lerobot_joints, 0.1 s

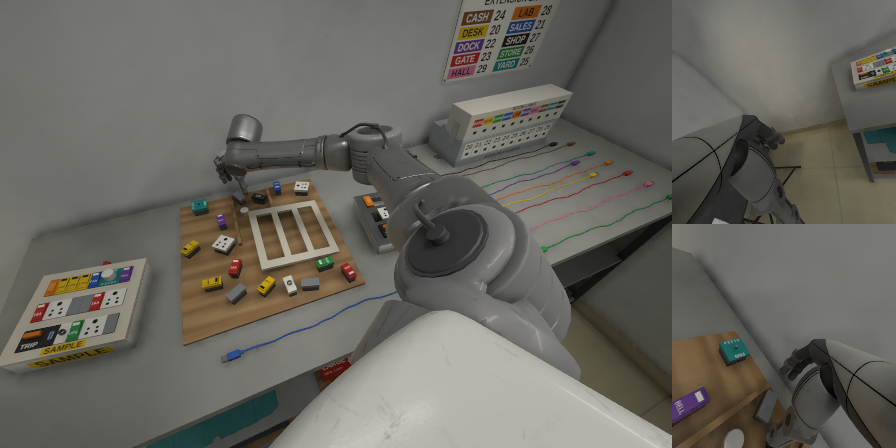R joints 51 57 -57 75 52 -49 42, 786 -438 81, 0 0 -100, 100 -9 0, 74, tips 11 6 134, 26 96 135, 7 96 135, -11 44 71. L joints 36 138 -60 133 103 -19 18, 406 562 310, 0 0 -100, -100 0 0, 104, tips 9 10 133, 25 -112 135, 6 -113 135, -11 -113 131. Torso joints 782. Base. Head -52 46. Camera 103 -64 642, 42 -55 -72, -79 -61 0
{"right_j1.pos": 50.6, "right_j2.pos": 57.0, "right_j3.pos": -57.1, "right_j4.pos": 75.3, "right_j5.pos": 51.6, "right_j6.pos": -48.9, "right_j7.pos": 42.1, "right_grip.pos": 71, "right_thumb_x.pos": 11.2, "right_thumb_y.pos": 5.9, "right_thumb_z.pos": 134.3, "right_index_x.pos": 25.9, "right_index_y.pos": 96.3, "right_index_z.pos": 135.5, "right_middle_x.pos": 7.1, "right_middle_y.pos": 95.9, "right_middle_z.pos": 134.9, "right_ring_x.pos": -10.7, "right_ring_y.pos": 43.7, "right_ring_z.pos": 71.0, "left_j1.pos": 35.7, "left_j2.pos": 137.7, "left_j3.pos": -59.7, "left_j4.pos": 132.8, "left_j5.pos": 103.0, "left_j6.pos": -19.4, "left_j7.pos": 18.1, "left_grip.pos": 100, "left_thumb_x.pos": 8.8, "left_thumb_y.pos": 9.9, "left_thumb_z.pos": 133.1, "left_index_x.pos": 24.9, "left_index_y.pos": -112.5, "left_index_z.pos": 134.8, "left_middle_x.pos": 6.5, "left_middle_y.pos": -112.6, "left_middle_z.pos": 135.3, "left_ring_x.pos": -11.4, "left_ring_y.pos": -113.2, "left_ring_z.pos": 131.3, "t1.pos": 782.0, "forward.pos": 0.0, "left.pos": 0.0, "turn_left.pos": 0.0, "pan.pos": -52.5, "tilt.pos": 45.9}

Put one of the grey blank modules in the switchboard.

{"right_j1.pos": 50.0, "right_j2.pos": 55.8, "right_j3.pos": -57.3, "right_j4.pos": 73.7, "right_j5.pos": 50.8, "right_j6.pos": -48.0, "right_j7.pos": 42.1, "right_grip.pos": 62, "right_thumb_x.pos": 12.2, "right_thumb_y.pos": 10.9, "right_thumb_z.pos": 134.3, "right_index_x.pos": 25.9, "right_index_y.pos": 89.7, "right_index_z.pos": 135.5, "right_middle_x.pos": 7.1, "right_middle_y.pos": 89.3, "right_middle_z.pos": 135.5, "right_ring_x.pos": -10.7, "right_ring_y.pos": 43.6, "right_ring_z.pos": 70.8, "left_j1.pos": 35.7, "left_j2.pos": 137.7, "left_j3.pos": -59.6, "left_j4.pos": 132.8, "left_j5.pos": 102.9, "left_j6.pos": -19.5, "left_j7.pos": 18.1, "left_grip.pos": 100, "left_thumb_x.pos": 8.8, "left_thumb_y.pos": 9.9, "left_thumb_z.pos": 133.1, "left_index_x.pos": 24.9, "left_index_y.pos": -112.5, "left_index_z.pos": 134.8, "left_middle_x.pos": 6.5, "left_middle_y.pos": -112.6, "left_middle_z.pos": 135.3, "left_ring_x.pos": -11.4, "left_ring_y.pos": -113.2, "left_ring_z.pos": 131.3, "t1.pos": 781.9, "forward.pos": 0.0, "left.pos": 0.0, "turn_left.pos": 0.0, "pan.pos": -52.4, "tilt.pos": 45.9}
